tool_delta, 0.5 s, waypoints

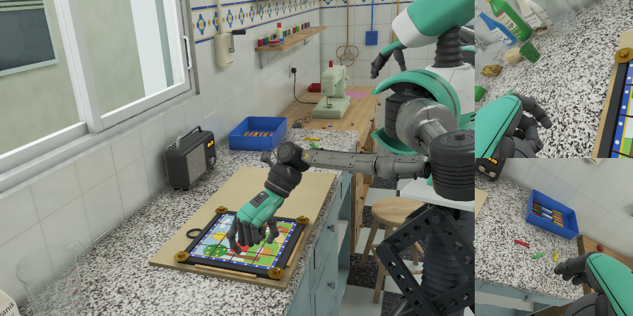R 506 306 1484, 0 100 0, -73 0 68, 96, tips 15 -12 123, 21 106 124, 4 106 125, -13 107 122, -28 104 102. L -4 528 823, 0 100 -1, 91 0 42, 42, tips 15 -8 118, 15 -86 118, 6 -44 74, -10 -40 66, -21 -39 60. Base. Camera 638, -3 36 93, 100 8 0

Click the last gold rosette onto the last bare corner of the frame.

R500500501 L501517415500500550501t499501500i500500500m500500500r500500500l500500500 B500500500
